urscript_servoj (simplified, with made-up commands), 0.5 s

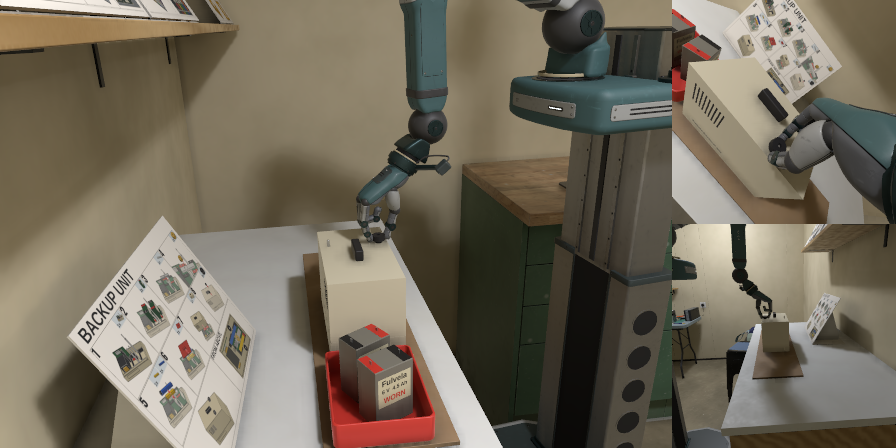R joints -2 51 131 -39 -2, 483 30 184, 0 -2 -100, 100 7 0, 9, tips 16 30 124, 15 64 126, 7 45 70. Torso joints 952. Camera 785 1007 587, -20 -92 -35, -97 23 -5
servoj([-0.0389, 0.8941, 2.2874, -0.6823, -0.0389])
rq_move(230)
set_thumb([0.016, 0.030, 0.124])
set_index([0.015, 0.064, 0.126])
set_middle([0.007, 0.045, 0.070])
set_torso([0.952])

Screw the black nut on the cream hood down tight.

servoj([-0.0380, 0.8931, 2.2880, -0.6814, -0.0391])
rq_move(216)
set_thumb([0.005, 0.027, 0.124])
set_index([0.025, 0.066, 0.126])
set_middle([0.007, 0.045, 0.069])
